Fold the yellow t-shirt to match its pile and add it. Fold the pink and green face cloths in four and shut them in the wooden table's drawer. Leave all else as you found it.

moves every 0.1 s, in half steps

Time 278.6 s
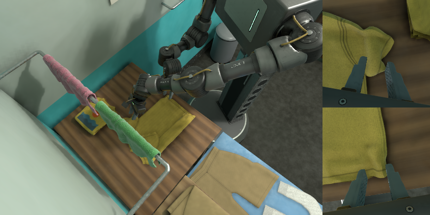C563 R506775408489597479426506567032e548726476 L457772375465591479457504590032e533679367

R492510500 L491516505497504505500
R490512501500502500500 L491520508498504507500
R493512501 L493518507498504507500
R496510498 L496518501497504505500
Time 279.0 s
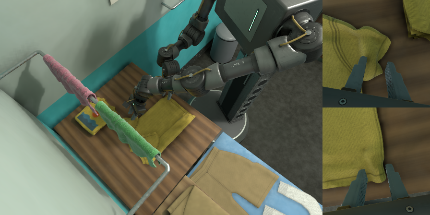C563 R504777408489597480427506568032e544726479 L456776376460589478460504591032e534682370

R499512499 L499516499497502505500
R500512500 L501516499497500505500
R500512500 L500514500498500504500
L500510500500500503500
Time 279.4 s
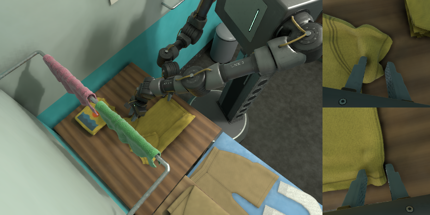C563 R504780407489597480427506568032e541725481 L456779376457587477460504592032e536684372

R500502500 L500504500
hold
hold
R500500500
